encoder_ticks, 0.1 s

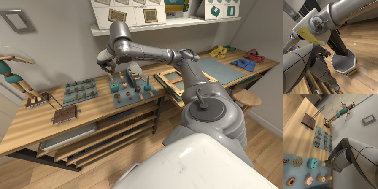R joints 58 65 -39 131 62 -82 20, 607 -215 199, 26 -26 -93, 69 73 -1, 0, tips 17 39 134, 17 61 135, 7 48 68, -11 46 61. L joints 16 92 18 131 153 -104 -72, 306 363 217, 0 0 -100, 71 71 0, 104, tips 9 10 133, 25 -112 135, 6 -113 135, -11 -113 131. Torso joints 582. Base. Head -40 46. Camera 115 -46 502, 53 -45 -72, -64 -77 1
2712,2791,1607,3542,2754,1119,2271,0,17,39,134,17,61,135,7,48,68,-11,46,61,2228,3094,2250,3541,3785,862,1231,104,9,10,133,25,-112,135,6,-113,135,-11,-113,131,582,0,0,2048,1597,2570

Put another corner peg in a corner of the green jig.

2716,2790,1607,3547,2754,1115,2276,0,17,48,132,19,52,132,7,47,68,-12,46,61,2211,3092,2268,3541,3786,857,1229,104,9,10,133,25,-112,135,6,-113,135,-11,-113,131,582,15,-45,1983,1598,2570
